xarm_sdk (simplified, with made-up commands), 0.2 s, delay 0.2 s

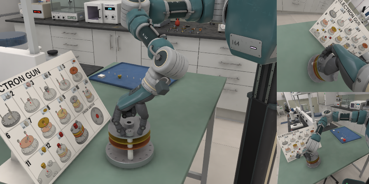R 544 54 118, -1 1 -100, 85 -53 -1, 31, tips 15 24 124, 23 71 125, 6 69 125, -10 40 61, -22 40 56. Base. Camera 805 635 523, -40 -82 -41, -90 44 -1
arm.set_servo_cartesian([543.9, 54.1, 117.9, -179.2, -0.3, 58.2])
arm.set_gripper_position(277)
arm.move_thumb(14.7, 23.7, 124.4)
arm.move_index(23.0, 70.9, 124.8)
arm.move_middle(6.2, 69.2, 125.2)
arm.move_ring(-9.9, 40.5, 61.2)
arm.move_little(-21.7, 39.7, 56.0)
base.move(0.0, 0.0, 0.0)

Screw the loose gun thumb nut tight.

arm.set_servo_cartesian([544.2, 52.9, 118.7, -179.9, -0.9, 105.8])
arm.set_gripper_position(268)
arm.move_thumb(14.6, 23.3, 123.6)
arm.move_index(23.6, 69.9, 125.7)
arm.move_middle(6.2, 69.8, 125.6)
arm.move_ring(-9.9, 41.4, 64.9)
arm.move_little(-21.5, 39.2, 59.4)
base.move(0.2, -0.1, 0.0)
